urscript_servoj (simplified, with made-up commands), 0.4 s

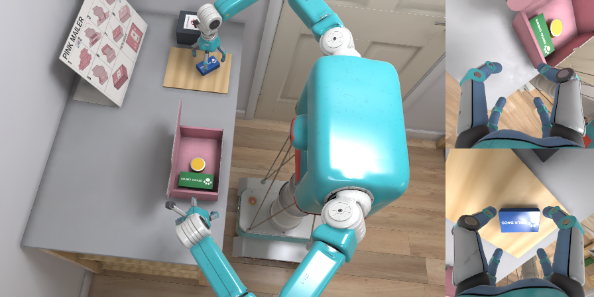R joints 65 76 -74 98 -90 76 40, 457 -402 928, 0 0 -100, -100 8 0, 97, tips 0 -56 123, 55 0 123, 0 55 123, -55 0 123. L joints 65 77 -66 114 -75 65 -26, 415 252 989, 1 -40 -92, 29 -88 39, 77, tips 0 45 124, 46 0 124, 0 -45 123, -46 0 123. Torso joints 480. Base. Camera 365 531 2115, 0 -42 -91, -99 -10 5
right: servoj([1.1367, 1.3260, -1.2874, 1.7132, -1.5745, 1.3187, 0.7066])
right: rq_move(58)
right: set_thumb([0.000, -0.056, 0.123])
right: set_index([0.055, 0.000, 0.123])
right: set_middle([0.000, 0.055, 0.123])
right: set_ring([-0.055, 0.000, 0.123])
left: servoj([1.1359, 1.3409, -1.1493, 1.9897, -1.3018, 1.1278, -0.4616])
left: rq_move(99)
left: set_thumb([0.000, 0.045, 0.124])
left: set_index([0.046, 0.000, 0.124])
left: set_middle([0.000, -0.045, 0.123])
left: set_ring([-0.046, 0.000, 0.123])
set_torso([0.480])
set_base([0.000, 0.000, 0.0000])

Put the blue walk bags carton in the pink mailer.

right: servoj([1.0762, 1.2786, -1.3113, 1.6754, -1.6261, 1.2520, 0.6993])
left: rq_move(98)
left: set_thumb([0.000, 0.046, 0.124])
left: set_middle([0.000, -0.046, 0.123])
set_base([0.000, 0.000, 0.0002])
